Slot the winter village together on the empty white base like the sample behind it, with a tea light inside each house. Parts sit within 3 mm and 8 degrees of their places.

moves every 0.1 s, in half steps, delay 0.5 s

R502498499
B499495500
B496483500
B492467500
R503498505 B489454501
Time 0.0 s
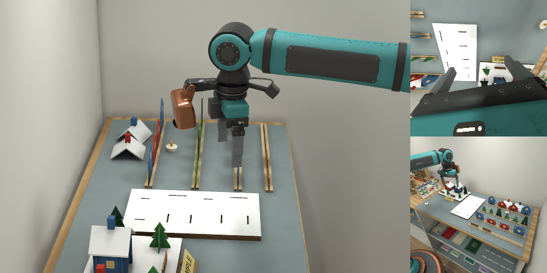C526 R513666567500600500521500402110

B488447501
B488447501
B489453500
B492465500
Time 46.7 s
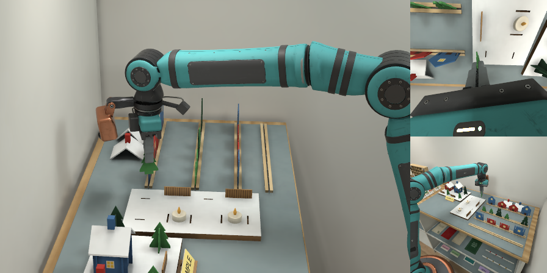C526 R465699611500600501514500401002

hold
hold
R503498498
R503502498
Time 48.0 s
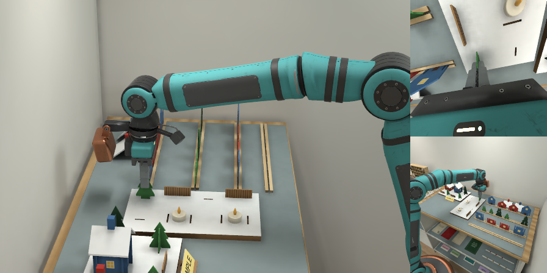C526 R464711608500600500496500400002

R502498499500500500511
hold
hold
hold
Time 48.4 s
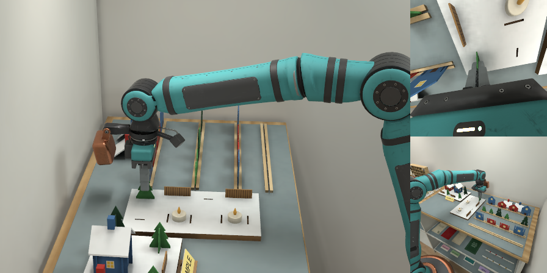C526 R464712609500600500496500400002

R503492498
R503464498
R503434501500502500500
R509416515501514502500
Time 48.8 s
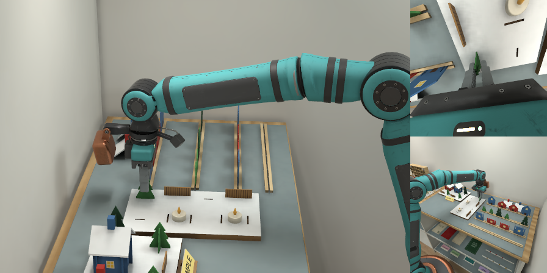C526 R464712609500600500496500400013

R518420533500530500500
R527438556500540500500
R534458571500544500510
R539476582500544500500
R541488585500544500500
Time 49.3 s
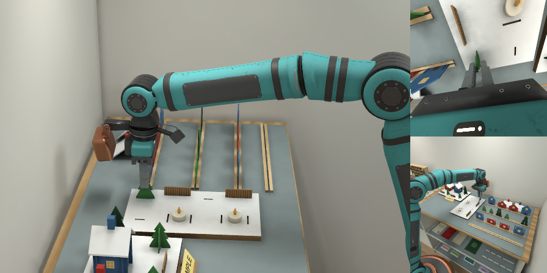C526 R464706609500600500495500400013

R542494587502542499500
R542496587502542499500
R542496587502542499500
R542496587500544500500
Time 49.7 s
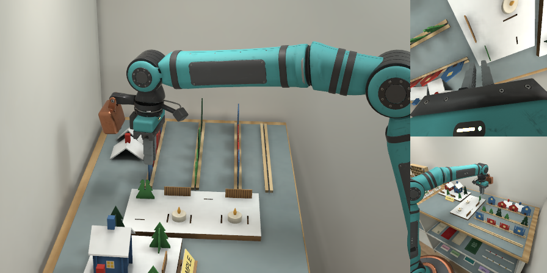C526 R469696619500600500472500404023

R542496587500544500500
R542496587503544501500
R542496587503542501500
R542496587502542499500
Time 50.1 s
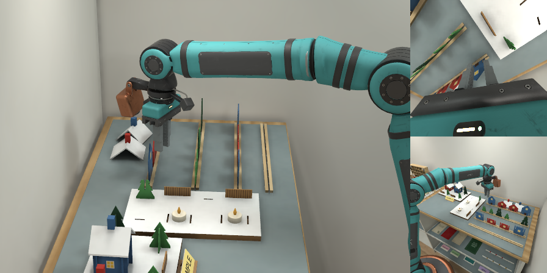C526 R476695634500600500448500415023

R542496587500542500500
R542496587500544500500
R542496587500544500500
R542498587502544499500
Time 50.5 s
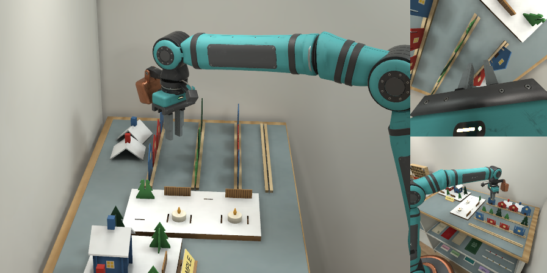C526 R482695650500600500427500432023

R540504584502542499500
R537512576502542499500
R531522561500542500500
R523528545500542500500
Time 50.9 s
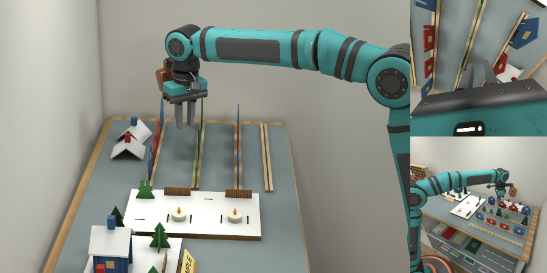C526 R489695666500600499411499453023

R513532525500538500500
R507528512502532499500
R504520502502520499500
hold
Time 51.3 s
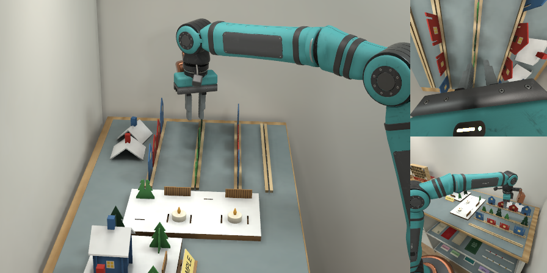C526 R495696680500600500402500478023

hold
hold
hold
hold
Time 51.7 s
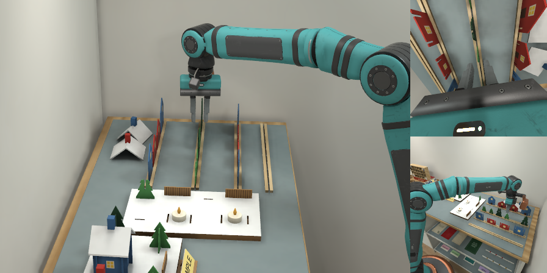C526 R497702685500600500400500500023

R502508499
R502520499
R502526499
R502524499
R503516498
R503510498
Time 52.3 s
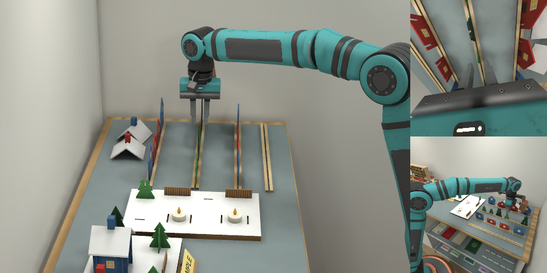C526 R497703685500600500400500502023

R502504499501502502500
hold
hold
R503496498500500500477
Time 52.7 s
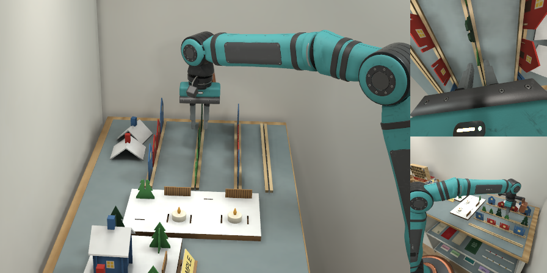C526 R497708685500600500400500502023

hold
hold
R502496499
R502492499
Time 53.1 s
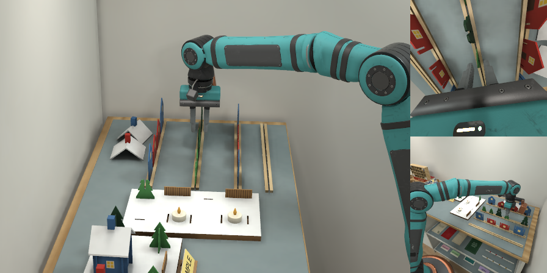C526 R497709685500600500400500503023

R502466499
R502432499
R502394499
R500374493
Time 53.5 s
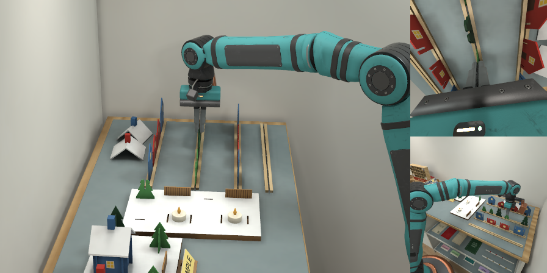C526 R497709685500600500400500503002

R491378470
R479398443
R465434413
R456464394
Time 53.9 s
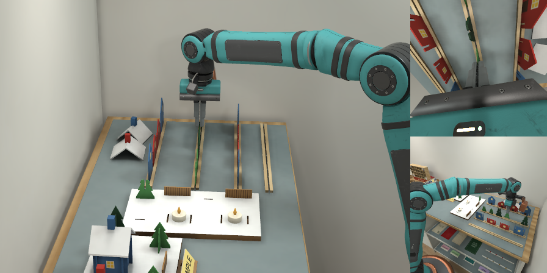C526 R497700685500600500400500503002

R451486382
R449494379
R448498377
R449500379
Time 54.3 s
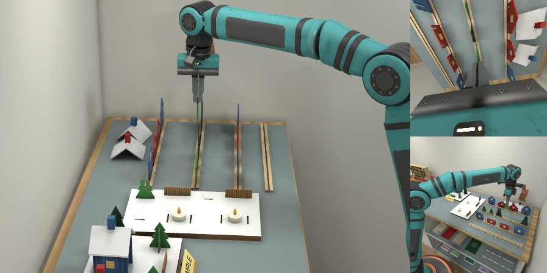C526 R494681677500600501400500503002

R449502379498502501500
R449500379
R451498378
R451498378
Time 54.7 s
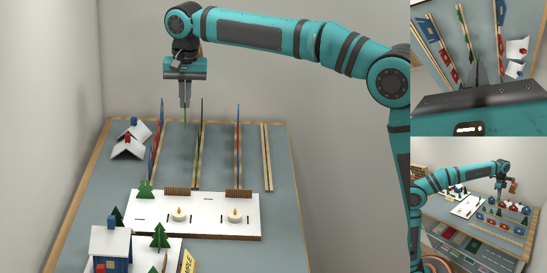C526 R485680657500600501400500503002

R449502379
R451510382
R456524398
R466536418
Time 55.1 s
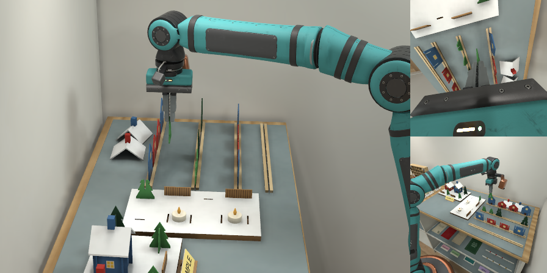C526 R476681635500600501400500504002

R480544449
R493542474
R500528493
hold
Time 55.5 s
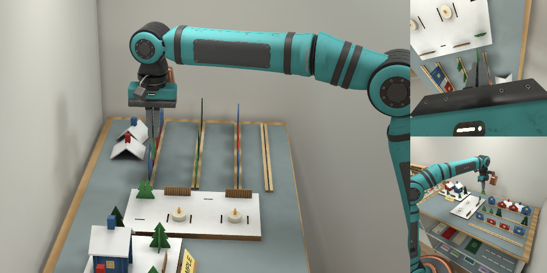C526 R467683615500600501400500504002

hold
hold
hold
R502500499
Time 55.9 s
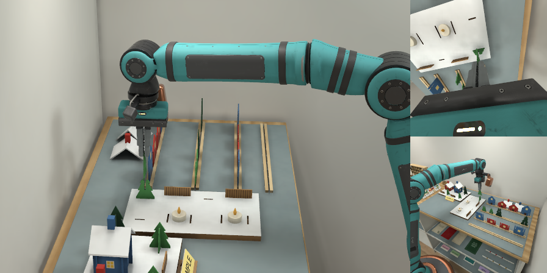C526 R464690608500600500400500504002

R502506499
R502510499
R503510498
R503510498
R503508498
R502510499
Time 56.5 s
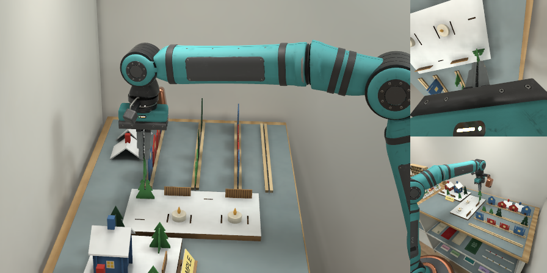C526 R464691609500600500400500504002

R502510499
R502512499
R503510498
R503510498
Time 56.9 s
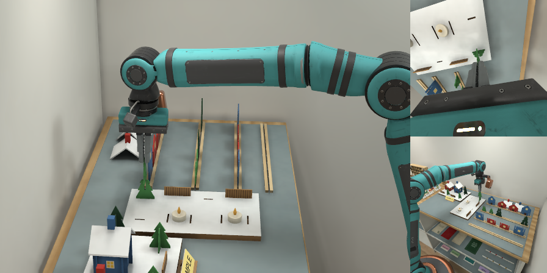C526 R464693608500600500400500504002

R502508499
R502510499
R502510499
R503510498
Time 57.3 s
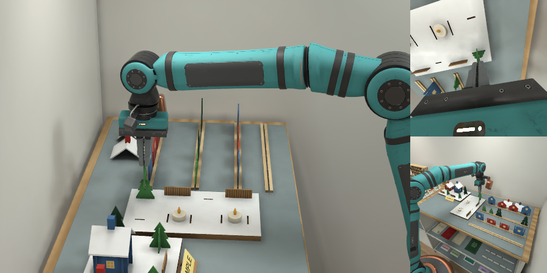C526 R464696608500600500400500504002

R503510498
R502510499
R502510499
R502510499
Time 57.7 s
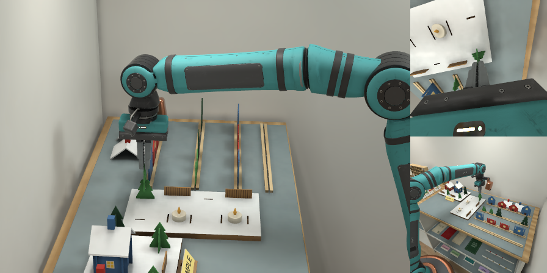C526 R464698609500600500400500504002

R502510499
R502510499
R502510499
R503510498
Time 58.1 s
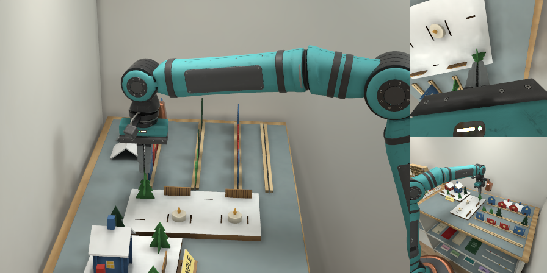C526 R464701608500600500400500504002

R503510498
R503510498
R502510499
hold
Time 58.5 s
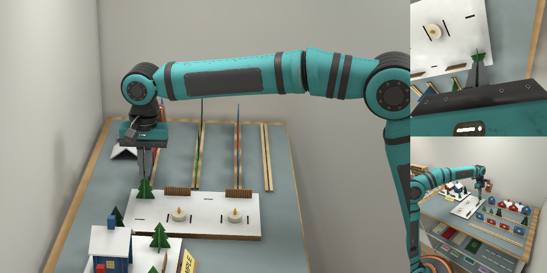C526 R464703609500600500400500504002

hold
hold
R502500499500502500512
hold
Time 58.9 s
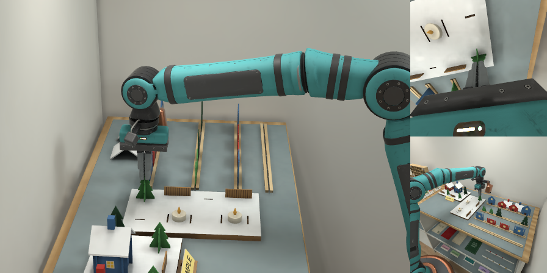C526 R465705608500600500400500504002

hold
hold
R502486499
R502468499
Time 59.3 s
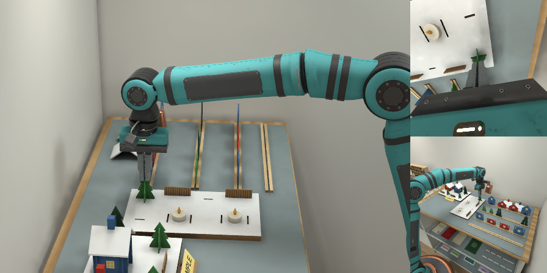C526 R464706608500600500400500504014

R510448505
R528434518500498500500
R551438537
R571456555
R584480563500500500510
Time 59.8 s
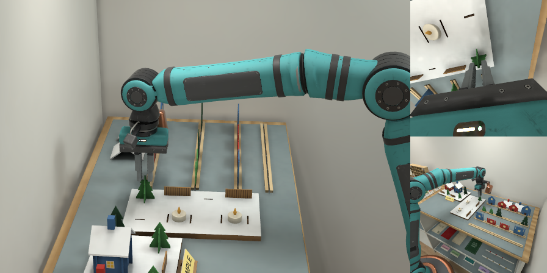C526 R464705609500600500400500505014

R590496569
R590508569
R589514568
R579524559502498499500
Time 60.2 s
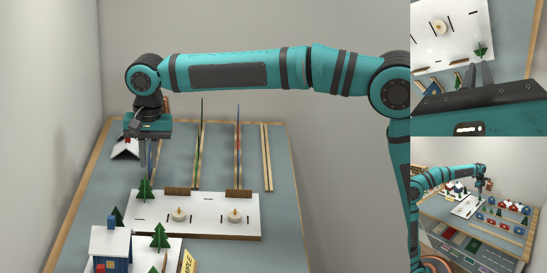C526 R469695613500600500400500504014

R564532547
R543540532
R524538516
R511530507
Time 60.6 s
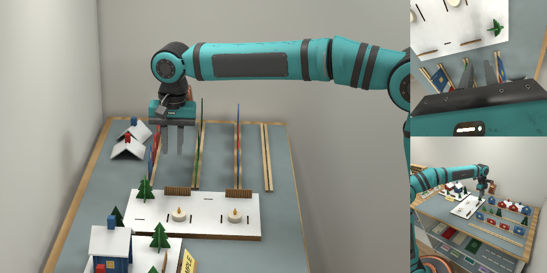C526 R484695625500600499400500504024

hold
hold
hold
hold
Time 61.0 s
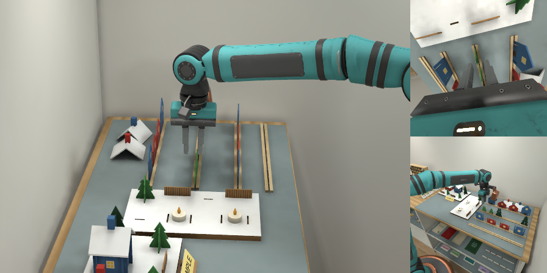C526 R495701633500600500400500503024

R502514499
R502532499500502500500
R502546499
R502544499
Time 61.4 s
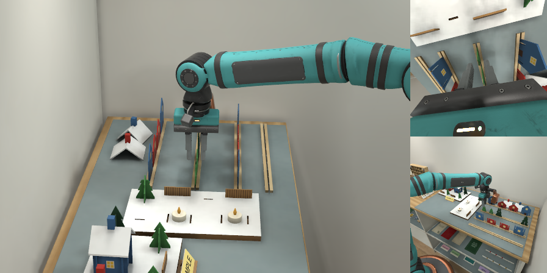C526 R495704634500600500400500504024

R502530499
R503516498
hold
hold
hold
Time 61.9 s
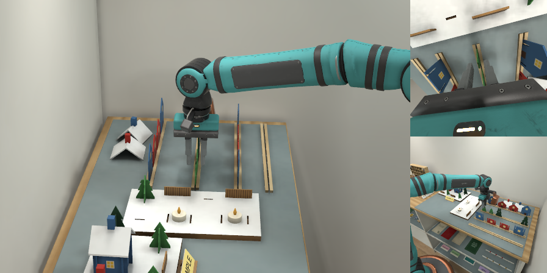C526 R495710634500600500400500504024

R502498499501500502476
hold
hold
hold
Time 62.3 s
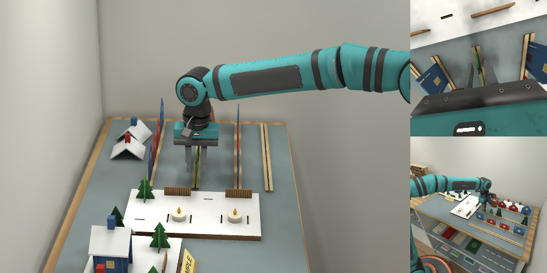C526 R495714634500600500400500504024

R502484499
R502464499
R502450496500492500500
R503450493500478500500
R505458490500464500500
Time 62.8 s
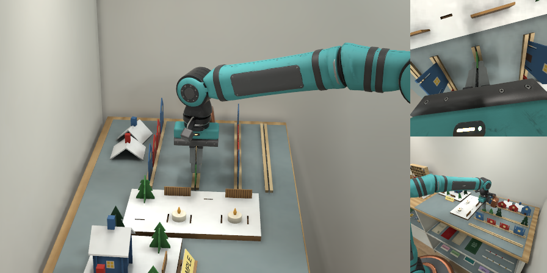C526 R495714634500600500400500504002

R505462485500456500500
R510466478500454500500
R510472470500456500500
R513478464500456500500
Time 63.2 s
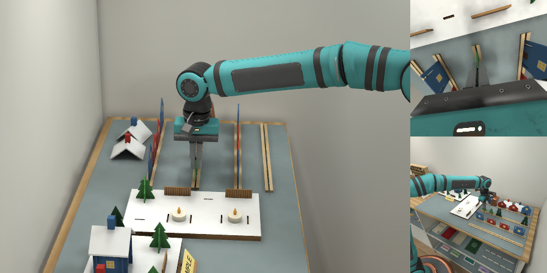C526 R495708634500600500400500502002

R514482461500456500500
R514486458500456500500
R514490461500456500500
R513494459498456501500
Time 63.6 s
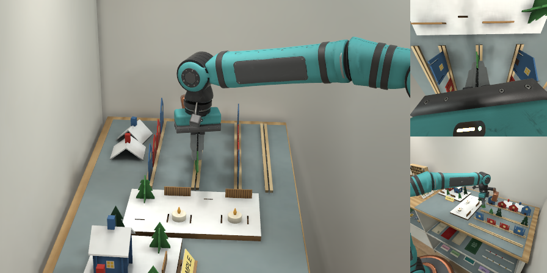C526 R496702631500600500403500476002

R514496458498456501500
R514498458500456500500
R515502460500456500500
R514504461500456500500
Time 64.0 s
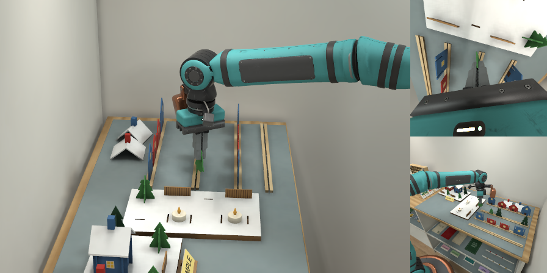C526 R498699625500600501413500451002

R513506464500454500500
R512510467500454500500
R511512472500454500500
R507516477500456500500
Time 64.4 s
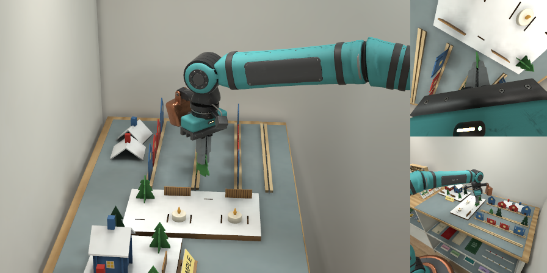C526 R500699618500600500429500429002

R506516482500456500500
R504518488500456500500
R505516492500456500500
R504518495500460500500
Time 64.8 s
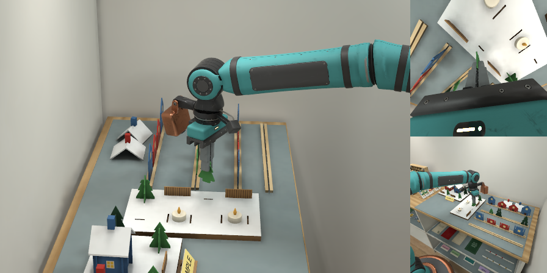C526 R502701612500600500451500413002

R502520496500470500500
R503518498500480500500
R502512499
hold
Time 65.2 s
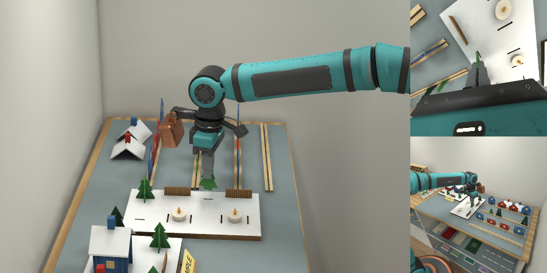C526 R503704609500600500477500403002

R502498499
hold
hold
hold
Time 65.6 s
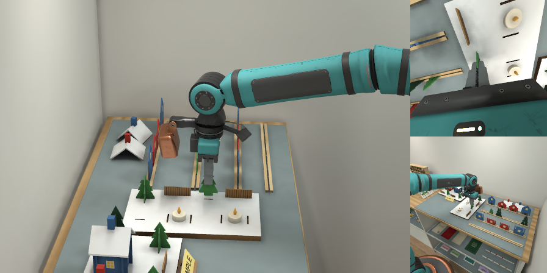C526 R503708609500600500495500400002

hold
R502502499
R502506499
R502508499
R502508499
R503508498
R503508498
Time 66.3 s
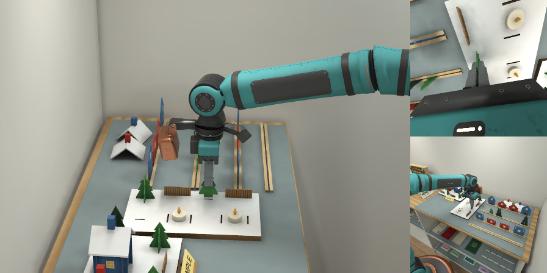C526 R503709609500600500495500400002

R502508499
R502508499
hold
hold
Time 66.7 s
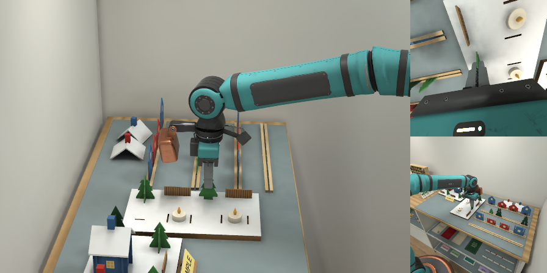C526 R503710609500600500495500400002

hold
R502498499500500500511
hold
hold
